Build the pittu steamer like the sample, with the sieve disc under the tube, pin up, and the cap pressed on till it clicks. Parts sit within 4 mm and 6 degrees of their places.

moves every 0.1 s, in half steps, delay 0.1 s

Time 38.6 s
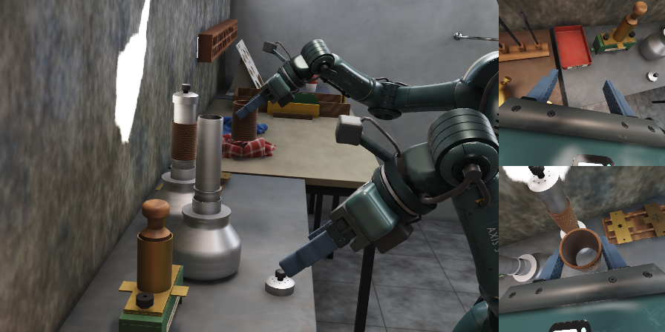C517 R496572601426566510513500599059e586567642 L520578414436571531543499590078e595596425

R477432410498490501500
R477434410501490502500
R475434409501490502500
R472440406498490501500
R473446403498490501500
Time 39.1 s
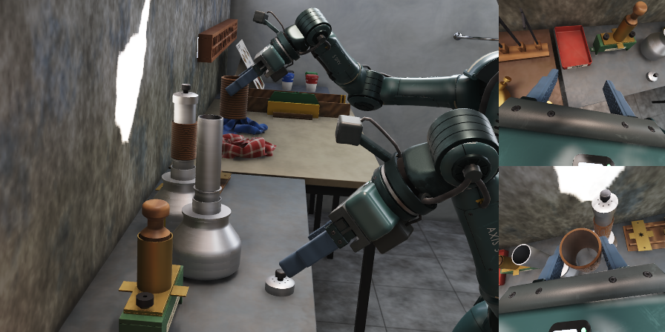C517 R490555577425566503504500600059e571557624 L520578414436571531543499590078e595596425

R474456398500488500500
R473464396500488500500
R475482406498490501500
R479498423499492503500
R486510449
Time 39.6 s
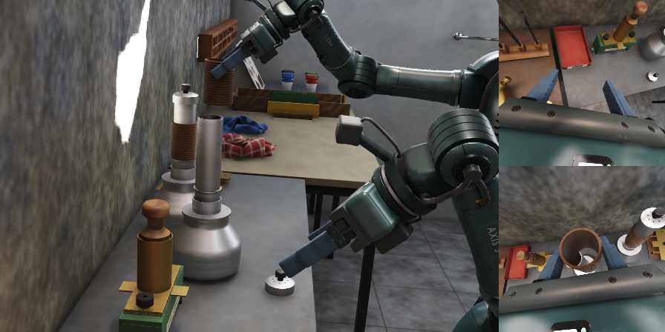C517 R483546551425566496494500600059e564549605 L520578414436571531543499590078e595596425

R493516474500498500500
R498514489
hold
hold
hold
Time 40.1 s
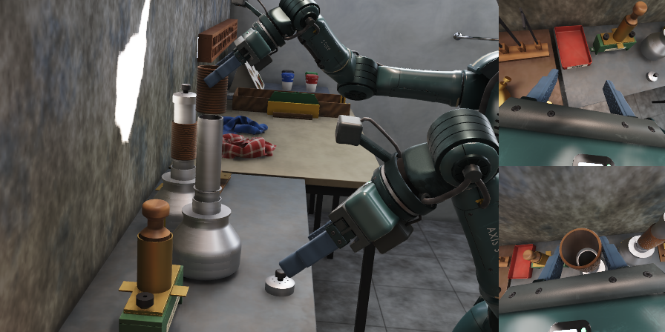C517 R482549546425566495493500600059e563550602 L520578414436571531543499590078e595596425

R500508500
R500516500502500499500
R500520500
R500518500
R500516500
R500514500
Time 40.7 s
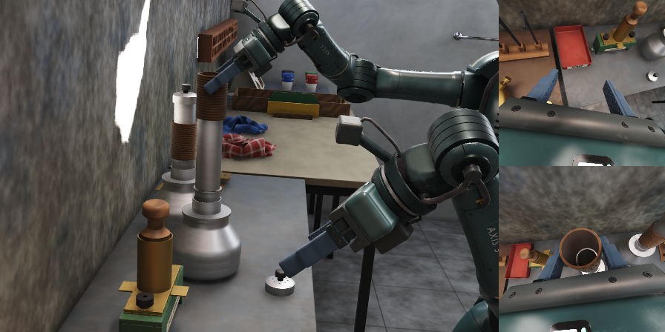C517 R482553546425566495493499600059e563552603 L520578414436571531543499590078e595596425

hold
hold
hold
R502522499
R500546500
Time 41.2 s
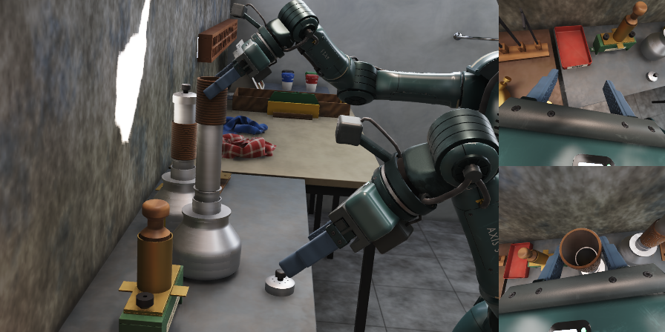C517 R482554546425566495493499600059e564554603 L520578414436571531543499590078e595596425

R500566500
R500572500
R500576500
R500576500
R500576500
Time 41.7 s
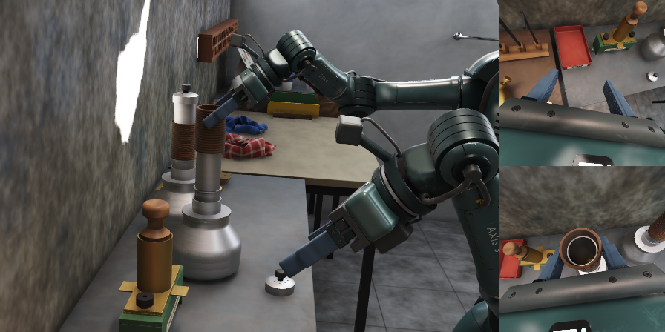C517 R482572546425566495493499600059e565564606 L520578414436571531543499590078e595596425

R500574500
R500560500
R500544500
R500524500
hold
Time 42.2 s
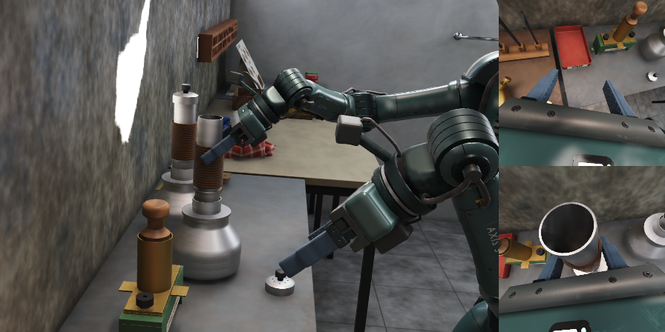C517 R482588546425566495493499600059e567571607 L520578414436571531543499590078e595596425

hold
hold
R500504500500500500521
hold
hold
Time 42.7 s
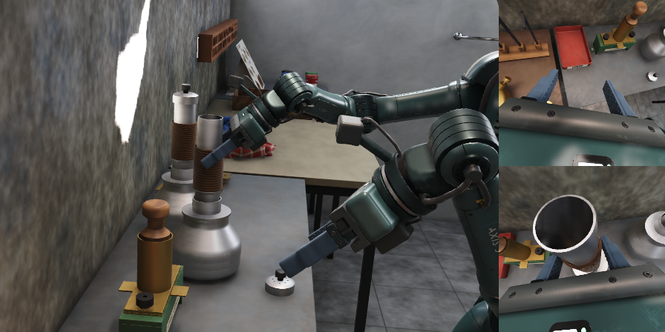C517 R482588546425566495493499600072e567572607 L520578414436571531543499590078e595596425

hold
hold
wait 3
R517486501
R535470503
R555450505
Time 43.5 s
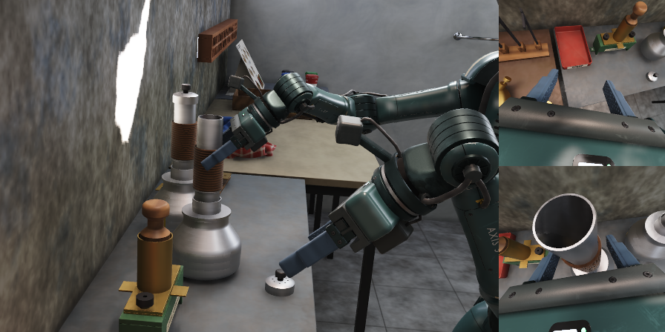C517 R484586546425566495493499600080e568571609 L520578414436571531543499590078e595596425

R570444505501500497500
R584452501501496497500
R592478495502494499465
R581528486501490497500
R566574477501484497500
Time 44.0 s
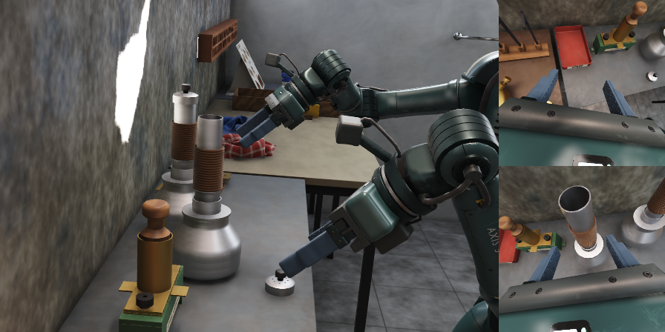C517 R504576546425566493490499599076e570571616 L520578414436571531543499590078e595596425

R555600471501482497500
R553604471501484497500
R550602470501484497500
R550600470501482497500
R551600472500482496500
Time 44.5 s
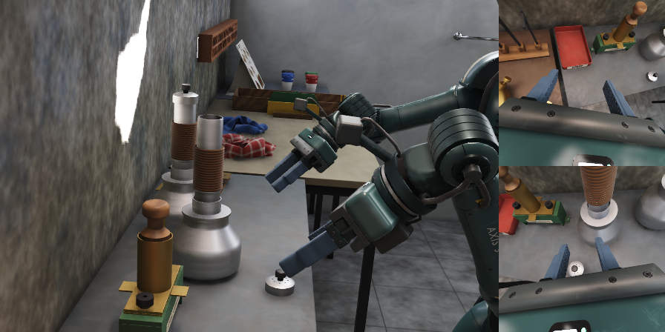C517 R517599539428567483477499597045e576582619 L520578414436571531543499590078e595596425

R549600473500484496500
R546592475501486497500
R540580477501486497500e522526505
R531560482499490498500e504500507
R521542489499494498500e487478509
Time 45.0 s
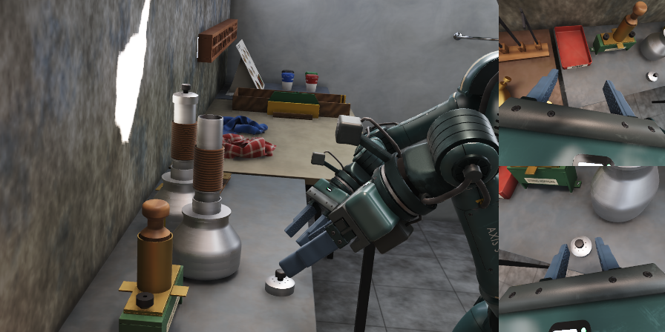C517 R530625532433569473462500592045e584593621 L520578414436571531543499590078e595596425

R509522496500496500500e486478504
R503508501
hold
hold
R487512494e492494491
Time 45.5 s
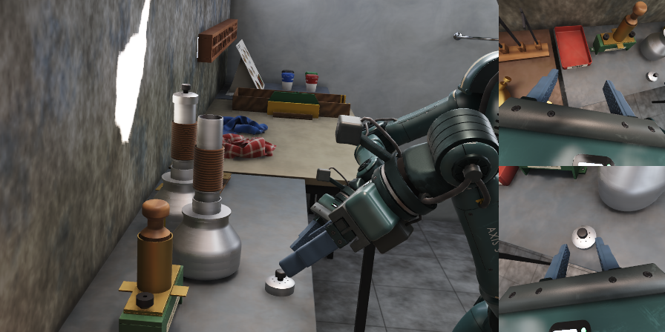C517 R532629531434569471460500592045e582590622 L520578414436571531543499590078e595596425

R471524488e485490484
R461536484e482490476
R460538483e483492473
R466534484e485496474
R474526489e490498480
